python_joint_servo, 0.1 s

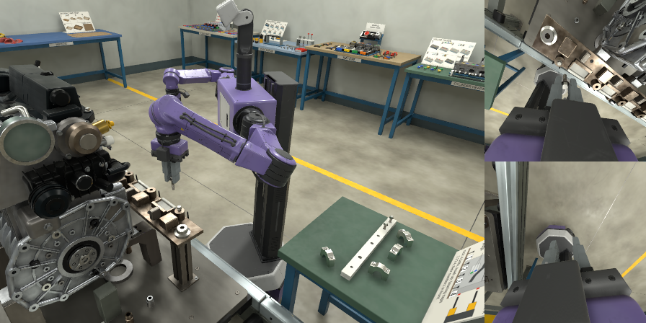R joints 98 108 88 134 53 118 -163, 319 -411 175, 0 0 -100, -50 -86 0, 30. L joints 97 90 110 116 41 149 -156, 378 416 303, 0 0 -100, 83 -56 0, 15. Torso joints 665. Base. Camera 397 1255 823, -24 -84 -49, -97 25 3
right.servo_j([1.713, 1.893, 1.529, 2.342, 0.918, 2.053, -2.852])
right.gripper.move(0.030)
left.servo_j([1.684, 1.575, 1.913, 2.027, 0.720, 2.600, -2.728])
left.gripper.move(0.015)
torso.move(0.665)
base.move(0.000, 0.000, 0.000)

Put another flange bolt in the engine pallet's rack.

right.servo_j([1.713, 1.893, 1.529, 2.340, 0.919, 2.052, -2.853])
left.servo_j([1.680, 1.493, 1.906, 2.022, 0.745, 2.568, -2.661])
left.gripper.move(0.000)
